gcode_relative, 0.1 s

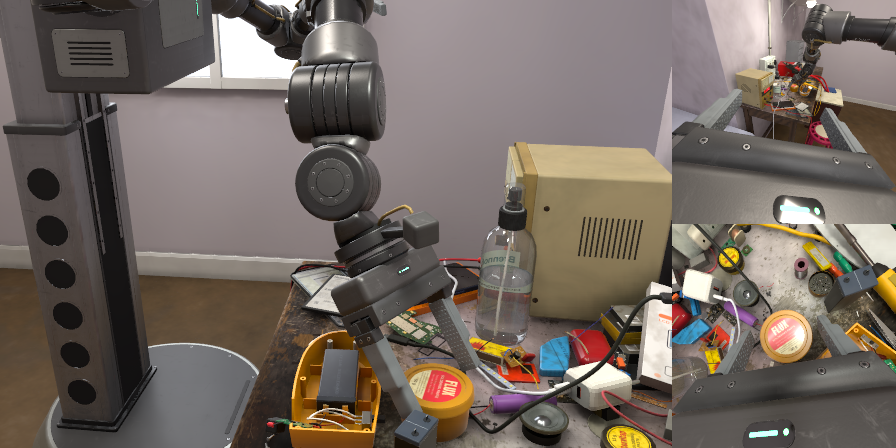R 573 -622 49, 49 -35 -80, -59 -81 0, 88. L 418 110 325, 33 -94 -7, -93 -31 -17, 110. Camera 538 -1134 412, -11 92 -38, 99 12 0

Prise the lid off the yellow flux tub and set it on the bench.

T1 G91 G1 X0.3 Y-0.5 Z-0.1 A0.0 B0.0 C0.0 S48.0
